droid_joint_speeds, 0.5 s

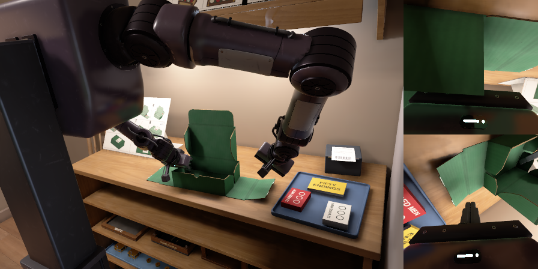R joints 41 74 -87 96 -9 8 110, 469 -291 885, 48 50 -72, -2 83 56, 0. L joints 51 25 -111 87 4 -63 108, 488 50 827, 70 3 -72, -4 100 0, 2. Torso joints 867. Base. Camera -371 -579 1368, 79 50 -35, 49 -86 -12

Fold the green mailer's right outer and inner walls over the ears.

[0.13, -0.08, -0.02, -0.02, -0.39, -0.56, -0.24, 0.95, 0.00, 0.00, 0.00, 0.00, 0.00, 0.00, 0.00, 1.00, 0.000, 0.000, 0.000, 0.000]
